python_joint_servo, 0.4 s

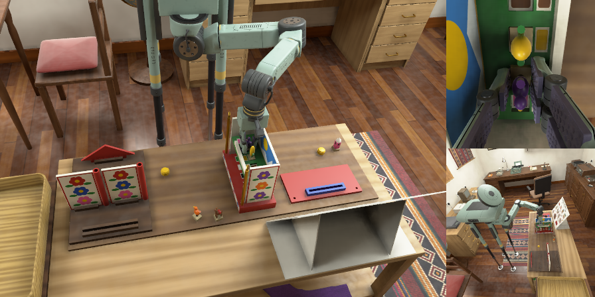R joints -80 100 80 117 77 94 -41, 625 151 887, 0 0 -100, 6 -100 0, 21. Torso joints 613. Base. Camera 1439 -100 1782, -66 14 -74, 15 99 5
arm.servo_j([-1.400, 1.740, 1.400, 2.035, 1.342, 1.645, -0.721])
arm.gripper.move(0.021)
torso.move(0.613)
base.move(0.000, 0.000, 0.000)

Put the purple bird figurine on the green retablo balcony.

arm.servo_j([-1.396, 1.755, 1.386, 2.025, 1.322, 1.661, -0.720])
arm.gripper.move(0.036)
